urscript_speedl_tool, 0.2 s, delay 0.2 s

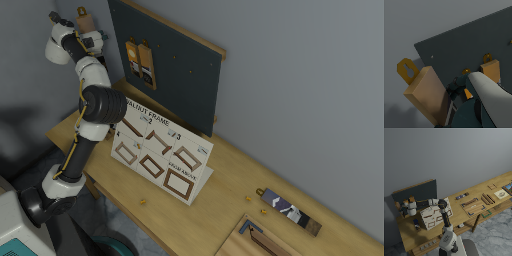R -377 703 931, -30 57 76, 93 -1 37, 51, tips 14 12 125, 23 77 126, 7 77 126, -10 43 56, -22 42 50. Base. Camera 1122, 1 81 59, 100 -2 0

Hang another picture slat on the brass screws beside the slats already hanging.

speedl(in_tool([0.000, -0.004, -0.021, 0.00, 0.02, 0.00]), a=5)
rq_move(160)
set_thumb([0.000, 0.000, 0.000])
set_index([0.000, 0.000, 0.000])
set_middle([0.000, 0.000, 0.000])
set_ring([0.000, 0.000, 0.000])
set_little([0.000, 0.000, 0.000])
set_base([-0.164, 0.070, 0.01])
